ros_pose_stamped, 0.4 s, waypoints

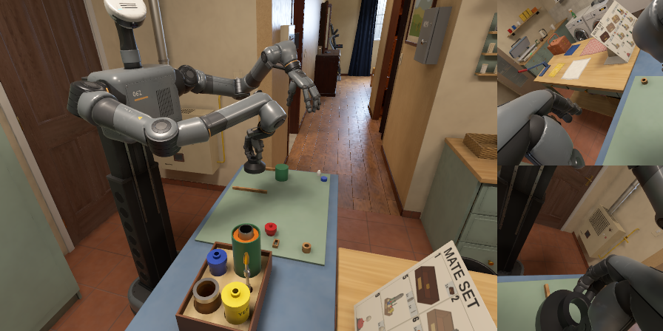R 470 143 207, -2 2 -100, -87 50 2, 43, tips 17 17 123, 26 76 125, 6 76 125, -13 42 57. L 580 321 377, 0 0 -100, -94 35 0, 96, tips 17 13 122, 29 -106 123, 6 -107 125, -18 -107 121. Base. Camera 955 -674 663, -47 75 -46, 86 51 -4
right_pose: {position: {x: 0.4701, y: 0.1428, z: 0.2072}, orientation: {x: 0.501, y: -0.865, z: -0.012, w: 0.003}}
right_gripper: {position: 0.0432}
right_thumb: {thumb_x: 0.0165, thumb_y: 0.0166, thumb_z: 0.1235}
right_index: {index_x: 0.0262, index_y: 0.0763, index_z: 0.1249}
right_middle: {middle_x: 0.0056, middle_y: 0.0764, middle_z: 0.1248}
right_ring: {ring_x: -0.0135, ring_y: 0.0420, ring_z: 0.0570}
left_pose: {position: {x: 0.5798, y: 0.3215, z: 0.3774}, orientation: {x: 0.572, y: -0.820, z: -0.001, w: 0.001}}
left_gripper: {position: 0.0960}
left_thumb: {thumb_x: 0.0169, thumb_y: 0.0127, thumb_z: 0.1220}
left_index: {index_x: 0.0291, index_y: -0.1060, index_z: 0.1235}
left_middle: {middle_x: 0.0056, middle_y: -0.1069, middle_z: 0.1246}
left_ring: {ring_x: -0.0180, ring_y: -0.1070, ring_z: 0.1210}
base: {forward: 0.0000, left: 0.0000, turn_left: 0.000}

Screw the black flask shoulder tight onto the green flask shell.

right_pose: {position: {x: 0.4697, y: 0.1425, z: 0.2075}, orientation: {x: 0.501, y: -0.865, z: -0.012, w: 0.003}}
right_gripper: {position: 0.0288}
right_thumb: {thumb_x: 0.0187, thumb_y: 0.0408, thumb_z: 0.1184}
right_index: {index_x: 0.0253, index_y: 0.0631, index_z: 0.1227}
right_middle: {middle_x: 0.0056, middle_y: 0.0640, middle_z: 0.1217}
right_ring: {ring_x: -0.0132, ring_y: 0.0413, ring_z: 0.0574}
left_pose: {position: {x: 0.5793, y: 0.3211, z: 0.3775}, orientation: {x: 0.572, y: -0.820, z: -0.001, w: 0.001}}
base: {forward: -0.0007, left: 0.0002, turn_left: -0.202}
